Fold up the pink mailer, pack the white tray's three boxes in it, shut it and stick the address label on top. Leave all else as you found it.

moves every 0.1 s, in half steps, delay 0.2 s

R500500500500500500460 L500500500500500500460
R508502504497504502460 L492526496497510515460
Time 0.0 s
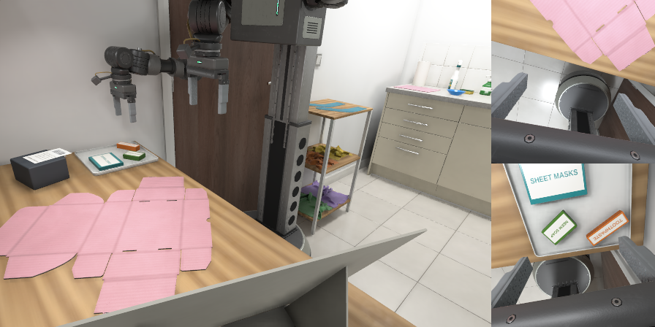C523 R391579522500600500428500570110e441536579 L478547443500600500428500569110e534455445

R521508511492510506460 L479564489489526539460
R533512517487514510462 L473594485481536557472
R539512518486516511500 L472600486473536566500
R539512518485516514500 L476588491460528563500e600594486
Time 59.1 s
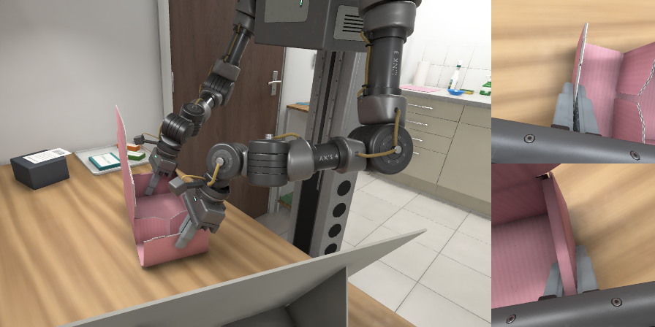C523 R432615446459589479455500589009e477548529 L471606377453588490459489590003e571550391

L483422534484494492500
L474426548484492492500
L467436559483492494500
L462448566483490494500
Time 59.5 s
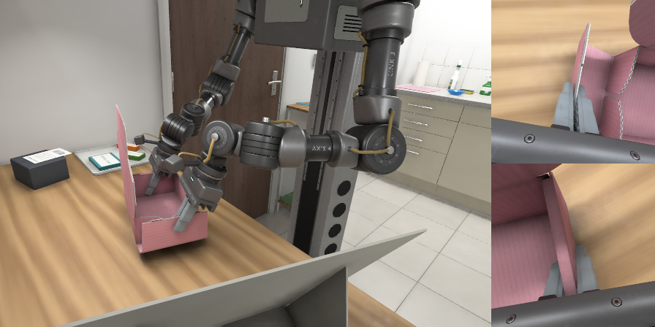C523 R432615446459589479455500589009e477548529 L469594382459589479455500589003e567551394

L460462570483490494500
L465474563486490496527
L482484529497494501500
L504486486506500509540
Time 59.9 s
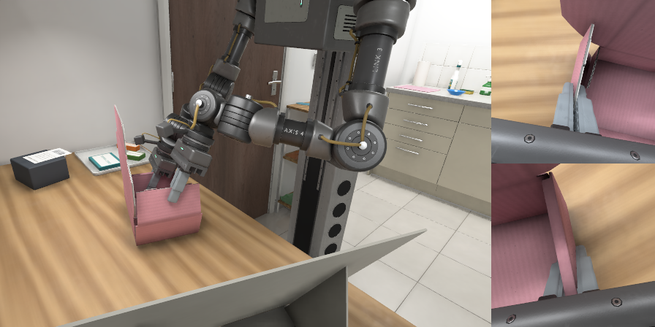C523 R432615446458589479455500589009e477548529 L463586394465588468451512586003e554548388

L528482445511506519540
L542476415510510525540e597518531
L541482391506510528534e588514533
L532496380502508527524e570504514
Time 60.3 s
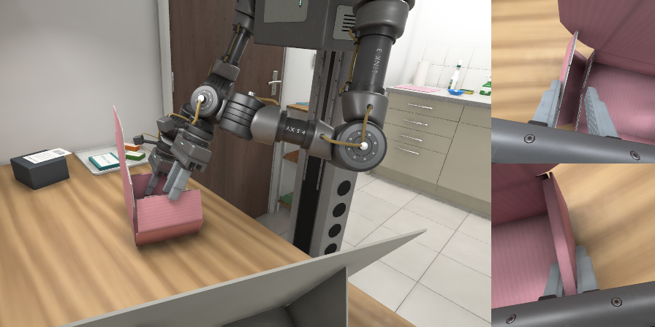C523 R432615445459589479455500589009e477548529 L466583387457586474453503588046e564550392

L534518380500508526500e576490478
L540540390499508523500e580480461
L536572421504508517500
L520598458505506510500
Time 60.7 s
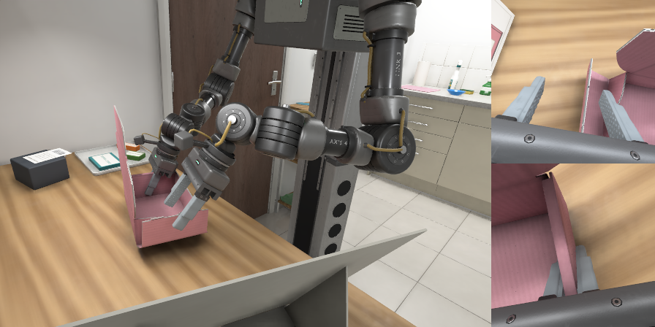C523 R432615445459589479455500589009e477549529 L472586366442578478459494591070e578550391

L498612499506506506500
L482610529507506504500
L468578558509506501500
L461544572511506498495
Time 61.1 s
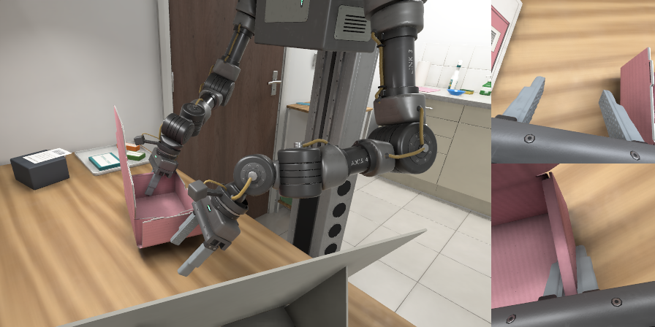C523 R432615445459589479454500589009e477549529 L474604362437576484463489592070e581549392

L461502568512506493500
L467478559514508490492
L474458548515508488500
L477448540516506489500
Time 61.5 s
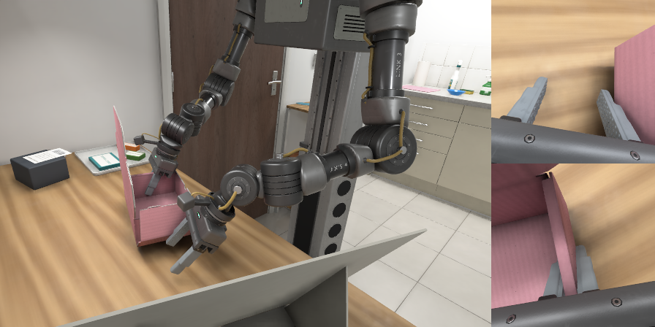C523 R432615445459589479455500589009e477549529 L467608374439579493467483593061e574551396

L481442533515506491500
L481440533513506494500
L480446535512504493500
L480458539508502491494
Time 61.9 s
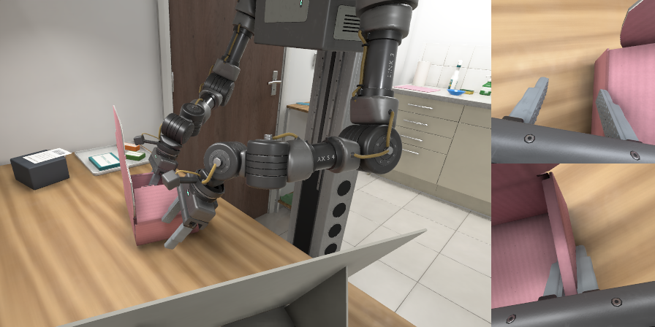C523 R432615445459589479455500589009e477549529 L464598381443582502469476592061e566551395

L475480543
L474498548502500497486
L478518545497498498500
L485524535493494496500
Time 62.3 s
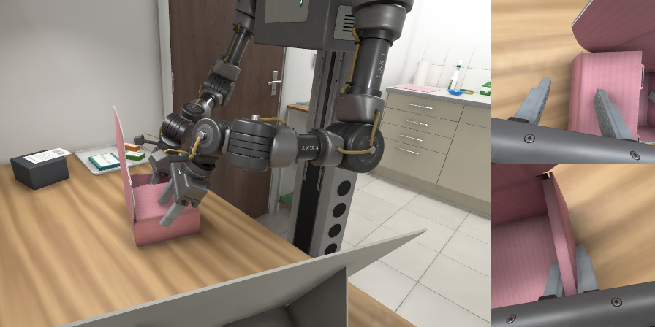C523 R432615445459589479455500589009e477549529 L460593389447584506469474591047e558551397

L493522522493496496500
hold
hold
hold
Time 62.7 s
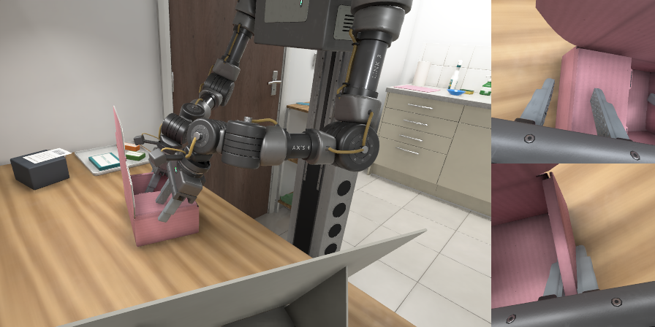C523 R432615445459589479454500589009e477549529 L458596393448585502466478591047e559552400

L497514512492496495490
L492526523484490492487
L492538528477488488500
L495546518475486487488
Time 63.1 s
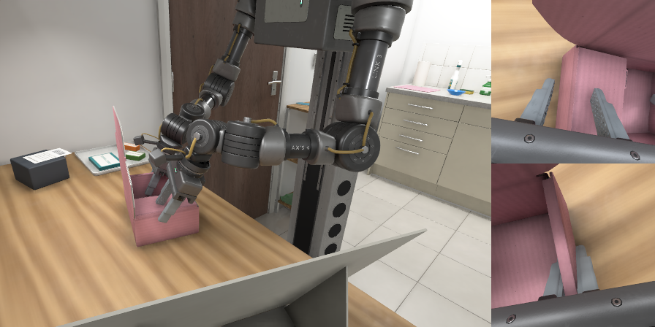C523 R432615446459589479454500589009e477549529 L457598395450587497463483591042e559552400

L501546506479488489500
L506546499485490490491
L507542493490494494500
R498498496500500504513 L506540494493496496500
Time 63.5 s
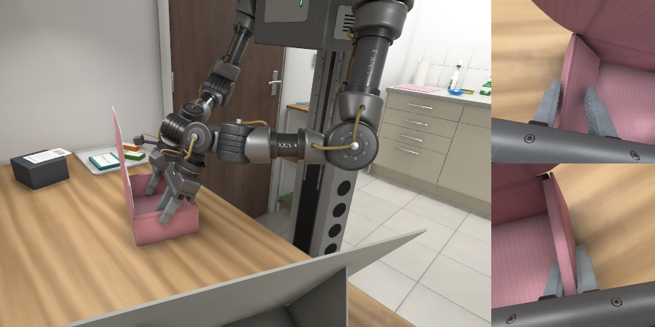C523 R432615446460589480455500589009e477549529 L457605397457588480455498589023e556549392

R497494501506504509500 L508546488490494494500
R494492506514508511500 L511546483487492491500
R493494507513508509492 L508536484488492492491
hold
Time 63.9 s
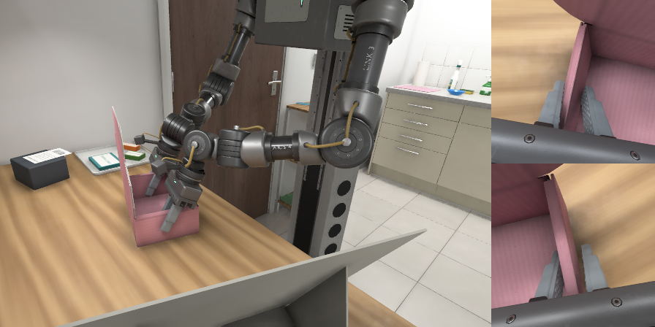C523 R432614446456588484457495590022e475548528 L457611396460588473452505588024e553548390

R497500501502502501500
hold
R498506503 L502512497497498498497
R498518503 L502522497
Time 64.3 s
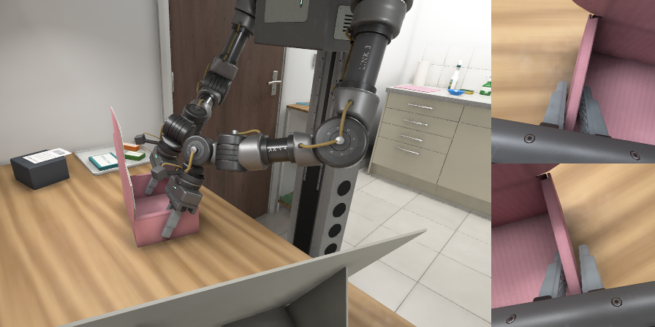C523 R431614446455588487458491590016e474547526 L458613395462588471451507587016e551548390

R498530503 L502534497
R498540503502502501497 L502544497
R498542503e499498487 L502546497
L499544497497500501500
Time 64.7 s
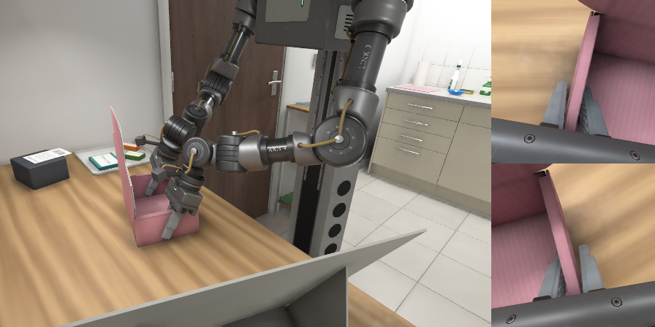C523 R431615446455588487458492591017e475547525 L458615395463588471450508586017e550548391

hold
R492506495500500500500 L492506495500500500507
hold
hold
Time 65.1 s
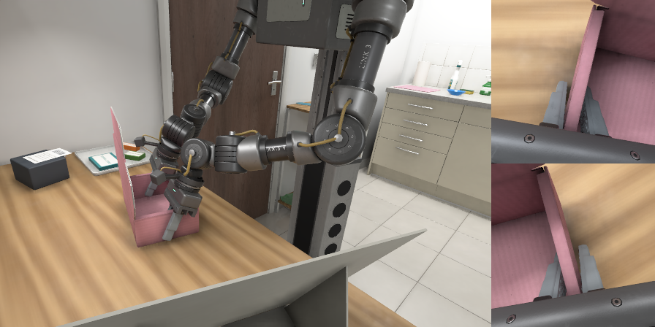C523 R432616446457589487458493590016e475547525 L459615395465590472450507586017e550548392

hold
hold
L495498492492498502500
L495490490490498505504
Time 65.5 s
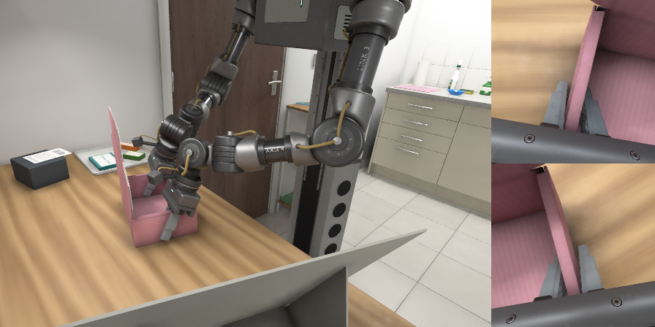C523 R431615446457589487458493591015e474547525 L458615395465589473450507586016e550549392

L493490488490498505500
L497494493
hold
hold
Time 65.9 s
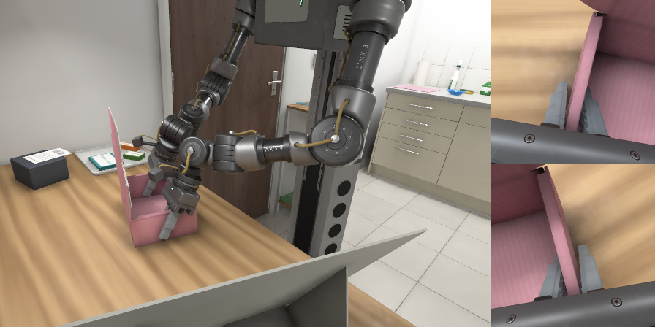C523 R431615446457589487458493591015e474547525 L457614394463588470450509586015e550548390

hold
L499508494
L499516494
L499522494
L499526494496496500510
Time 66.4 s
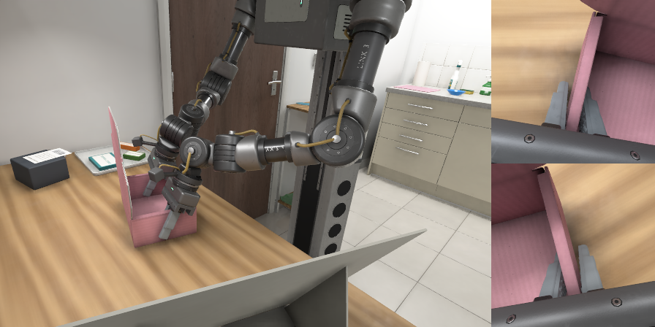C523 R431615446457589487458493591015e474547525 L457614394463588470450508586014e550548390

L499532494
L499536494
L499534494
L499536494
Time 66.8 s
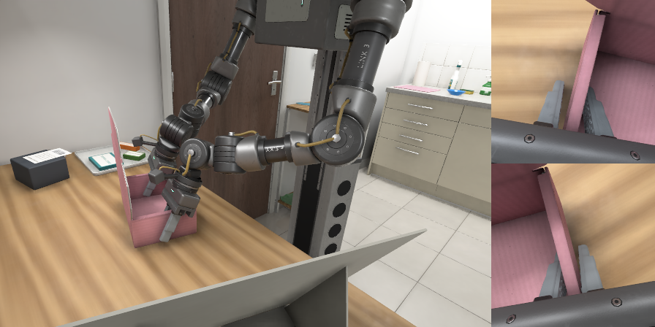C523 R431615446456589487458493591015e474547525 L457615394463588470449509586024e549547391

R497504498500500500500 L497502498500500500500
hold
hold
hold
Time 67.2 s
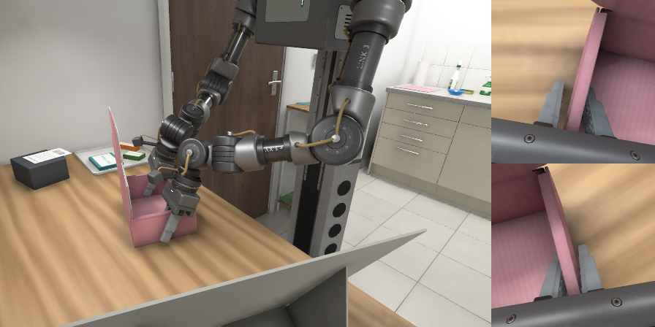C523 R431615446457589487458494591015e475547525 L457615394465589471450508586024e550548391

hold
hold
L496504495496500502500
L494500494495500504500
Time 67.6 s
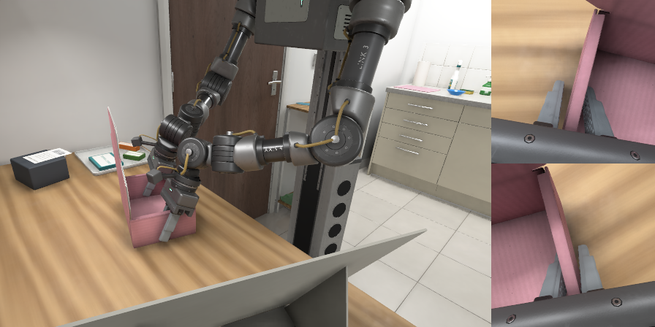C523 R430615446457589487458493591015e474547525 L457615394464589470450508586025e549548391

L494500491
R498504499
L498502496
L499502497499500502475
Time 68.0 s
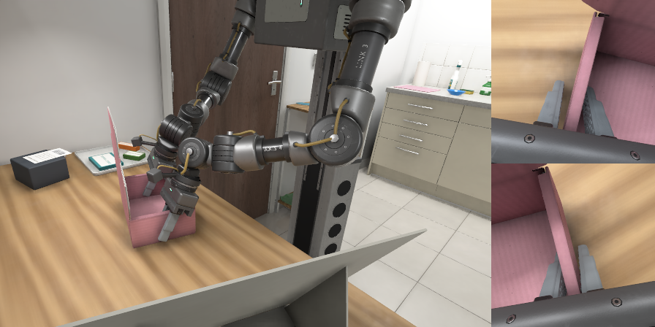C523 R430615446457589487458493591015e474547525 L456614393463588469449509586025e549547390

hold
hold
hold
L500506496
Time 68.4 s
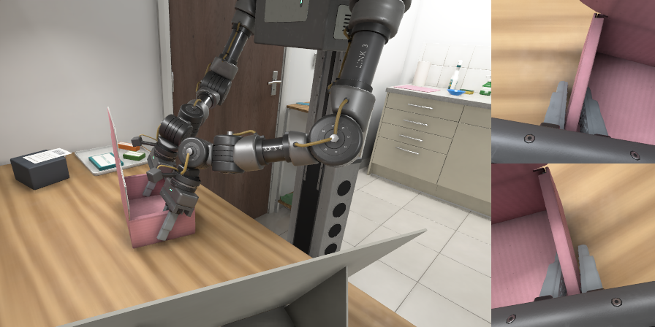C523 R430615445457589487458493591015e474547525 L456614393462587470450508586014e550547390

L499512494
L499516494
L500518493
L500520493
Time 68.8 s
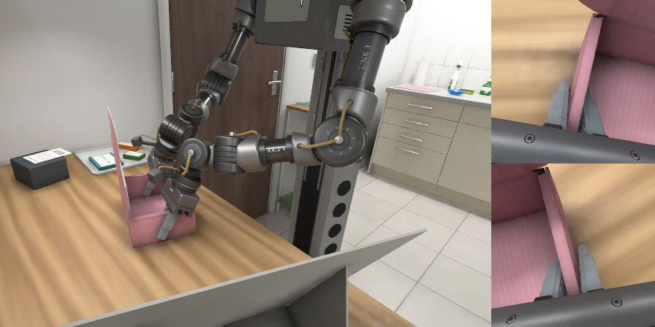C523 R430615445457589487458493591015e474547525 L456614393460587472451506587012e551548390

L500522493
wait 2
L500522493490494494510
L500522493490492494504
L500520493
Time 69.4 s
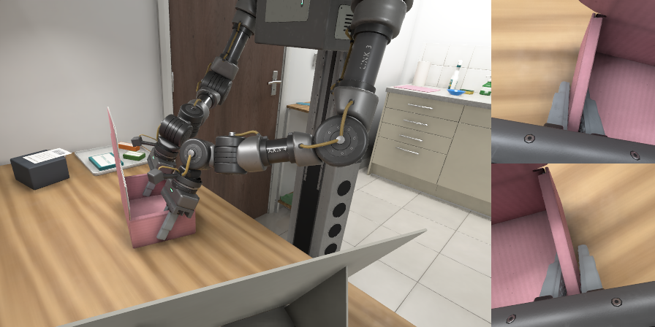C523 R430615445457589487458494591015e474547525 L456614393460587473452505587011e551548390

L500516493
L498508496494496498500
hold
L498508496494498501497
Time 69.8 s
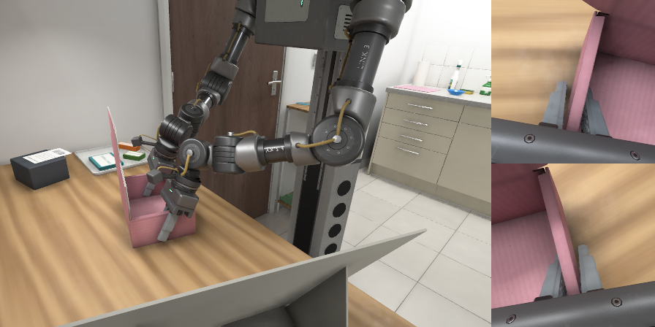C523 R430615445457589487458494591015e474547525 L456614393463588471450508586016e550548391

L498514496
L498520496494498501492
L498520496494498501492
hold
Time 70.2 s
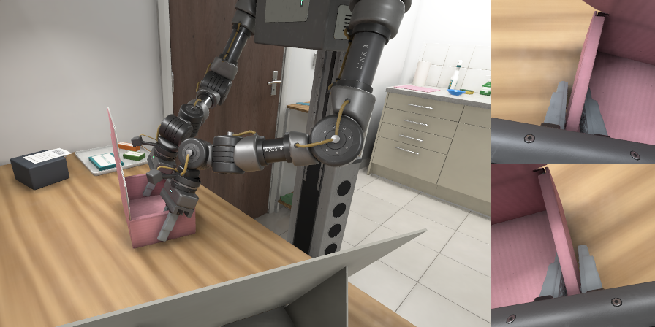C523 R430615445457589487458494591015e474547525 L456614393463588470450508586015e549548391

hold
L499528494493496500500
L499534494
hold
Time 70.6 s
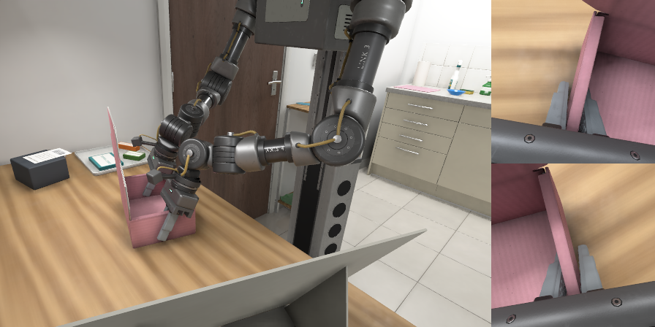C523 R430615445457589486458494591015e474547525 L456614393462588472451507587013e550548391

hold
hold
L498522496493498500510
L497510498497498501509
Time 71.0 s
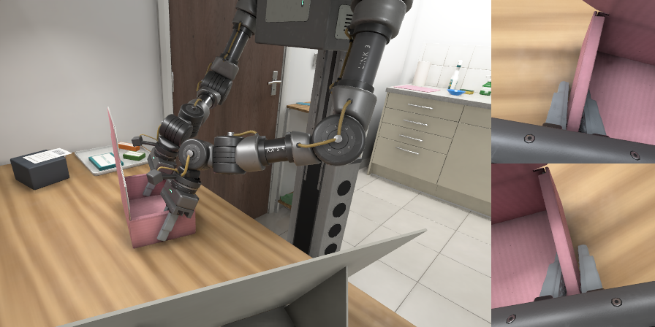C523 R431615445457589486458494591015e474547525 L456615393461588472451506587013e550548391

L494504501501500503500
L492498505503502507493
L493498503
hold
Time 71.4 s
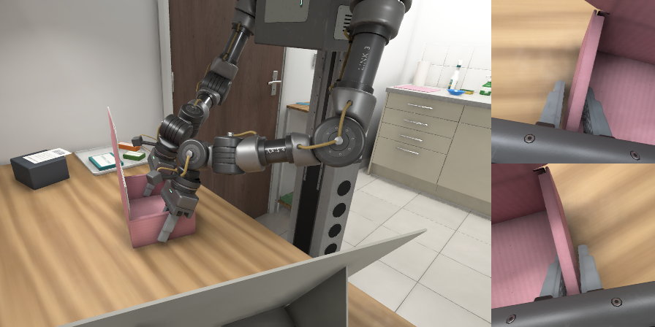C523 R431615445457589486458494591015e474547525 L456614394461588474451504587016e551548391

L497508501
L497518501
L498522499
L498522499
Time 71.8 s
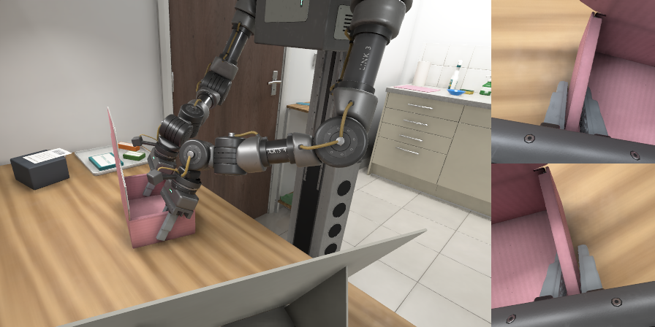C523 R431615445457589486458494591015e474547525 L455615394459588474452503587016e551548391

L499522497496500500500
L499520497496498500500
L500520496494498498500
L500520496
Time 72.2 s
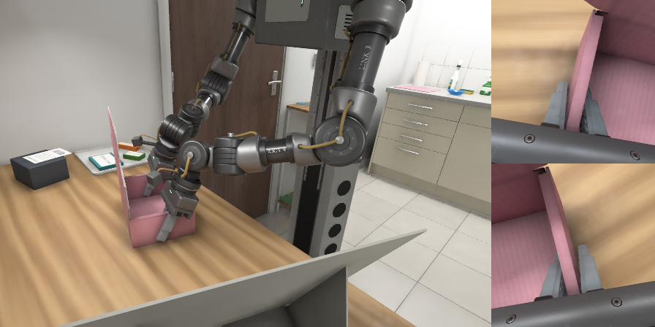C523 R431615445457589486458494591015e474547525 L456615394460588474452504587015e550548392

L499520494493496500500
L499518494493496500500
L499518494493496500500
L499518494493496500497
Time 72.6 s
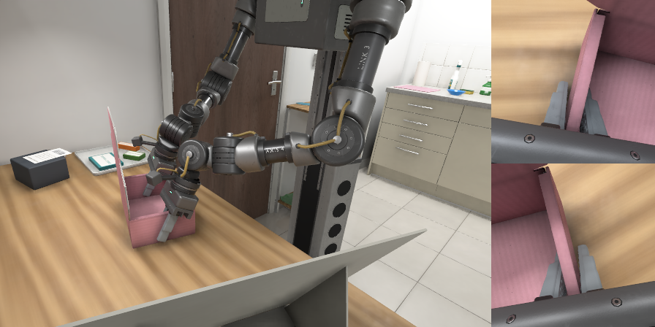C523 R431615445457589486458493591015e474547525 L456615393462588472451507587015e549548392

L500518493493496500500
L500518493493494500500
L501518491491494499493
L501518491491494499497
L500524493
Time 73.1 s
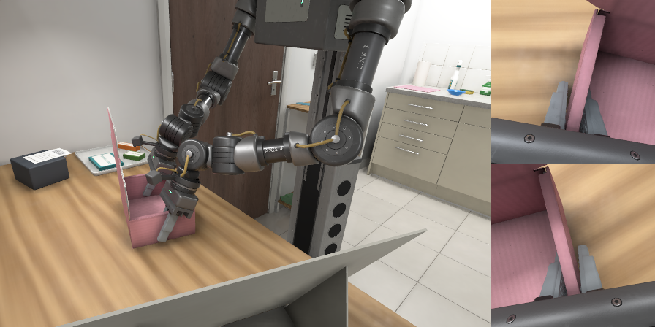C523 R431615445457589486458494591015e474547525 L456615393463588471451508587015e549548391

L500528493493496500500
L499530494
hold
L500530493494496501493
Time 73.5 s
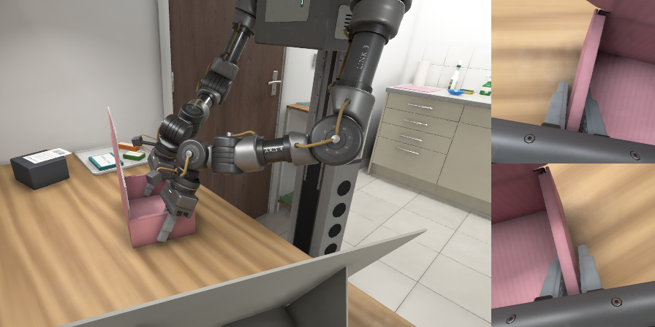C523 R431615445457589486458494591015e474547525 L456615393463588471451508587015e549548392

L500528493494496501493
L500528493494496501493
L500528493493496500500
hold
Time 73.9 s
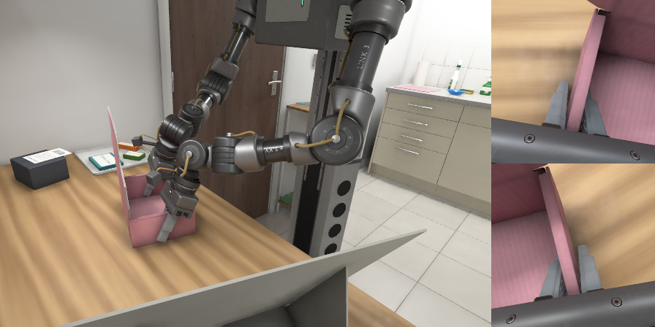C523 R431615445457589486458494591015e474547525 L456615393463588471451507587014e549548392

hold
hold
R497504498500500500500 L497504498500500500500
hold
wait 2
